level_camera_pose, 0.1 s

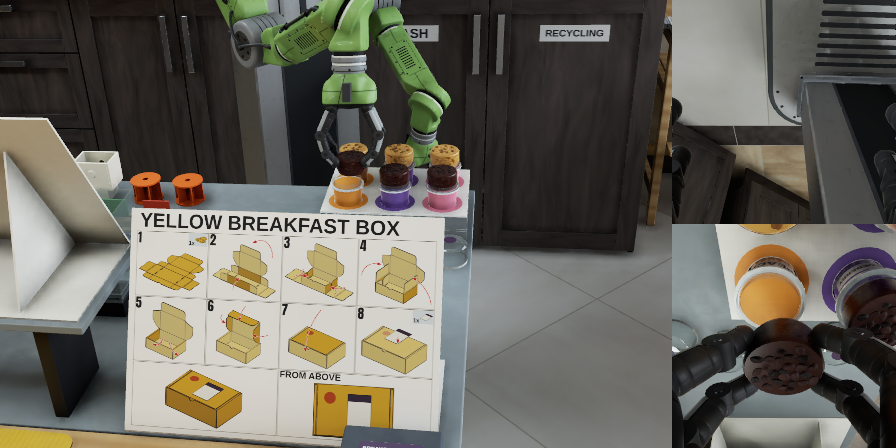R -9 670 1405, -3 96 -27, 99 0 -11, 35, tips 18 -26 146, 18 25 146, -18 25 146, -18 -26 146. L 136 1006 1927, -14 97 21, -83 0 -56, 126, tips 18 74 147, 18 -74 147, -18 -74 147, -18 74 147. Base. Camera 1604, -3 50 87, 100 5 0
R498668601497596473599500489035t500500500i500500500m500500500r500500500 L534751732486597521417500444126t500500500i500500500m500500500r500500500 B500500500

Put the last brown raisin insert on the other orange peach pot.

R495670606495596474599501484020t500510497i500485495m500485495r500515495
